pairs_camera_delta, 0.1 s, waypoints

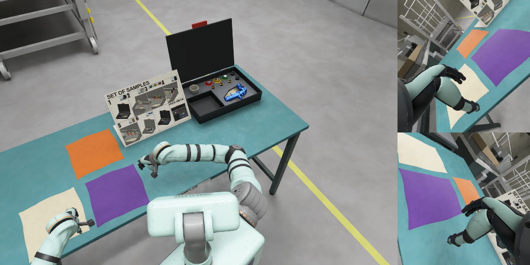R -221 168 1215, 0 66 75, -86 -38 34, 60, tips 13 3 105, 18 75 105, 4 75 105. L -464 347 1056, 1 66 75, 50 65 -58, 59, tips 12 -4 105, 18 -75 105, 4 -76 105. Base. Camera 1180, 0 -66 -75

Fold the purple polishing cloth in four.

R: position x=+1 y=+0 z=+0 rotation rx=+0.2 ry=-0.3 rz=-0.5 grip=+1 thumb thumb_x=+0 thumb_y=+1 thumb_z=+0 index index_x=+0 index_y=+0 index_z=+0 middle middle_x=-1 middle_y=-1 middle_z=+0 | L: position x=+1 y=+0 z=+0 rotation rx=+0.0 ry=-0.1 rz=-0.2 grip=-1 thumb thumb_x=+0 thumb_y=-1 thumb_z=+0 index index_x=+0 index_y=+0 index_z=+0 middle middle_x=+0 middle_y=+0 middle_z=+0 | base forward=+38 left=+52 turn_left=-6.9
